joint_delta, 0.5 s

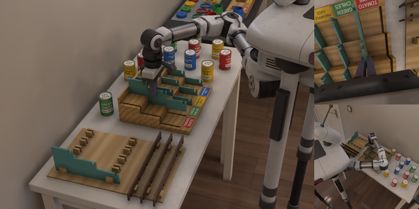R joints 44 97 -79 119 -79 96 -121, 641 116 104, 0 1 -100, -29 96 1, 5. Torso joints 593. Base. Camera -276 1234 1056, 51 -64 -57, -79 -61 -3

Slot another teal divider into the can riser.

R502476458512458474503495 B500500500
